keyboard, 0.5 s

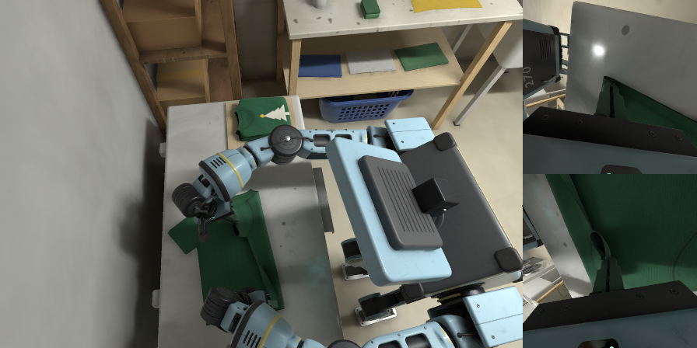R -120 1045 407, 46 89 8, -87 47 -17, 2. L 2 1061 153, 62 78 12, -76 63 -16, 4. Base. Camera 1940, -2 88 48, 100 3 0

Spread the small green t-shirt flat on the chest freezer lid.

R> a3 f17 x1 L> a1 f5 l1 x3
